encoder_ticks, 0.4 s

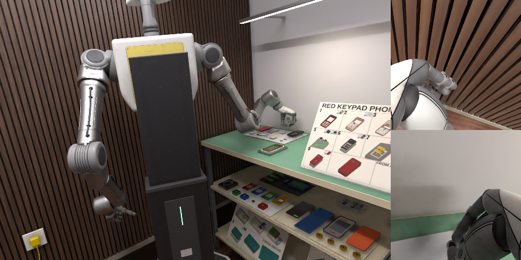R joints 2 25 40 85 -15 -84 73, 319 -788 901, 11 -5 -99, -36 -93 1, 1, tips 17 38 123, 19 62 125, 7 47 73, -11 45 65. L joints -41 12 -19 83 15 2 68, 169 249 623, 36 -66 -66, -63 -69 36, 104, tips 9 10 133, 25 -112 135, 6 -113 135, -11 -113 131. Torso joints 877. Base. Camera -1014 68 1319, 95 -18 -25, -22 -97 -11
2069,2333,2499,3012,1872,1092,2880,1,17,38,123,19,62,125,7,47,73,-11,45,65,1579,2187,1828,2990,2213,2069,2818,104,9,10,133,25,-112,135,6,-113,135,-11,-113,131,877,0,0,2048

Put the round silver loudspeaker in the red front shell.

1948,2299,2495,3184,1990,1119,2703,0,18,43,121,20,58,123,7,47,73,-11,44,65,1579,2186,1828,2990,2213,2069,2817,104,9,10,133,25,-112,135,6,-113,135,-11,-113,131,877,0,0,2048
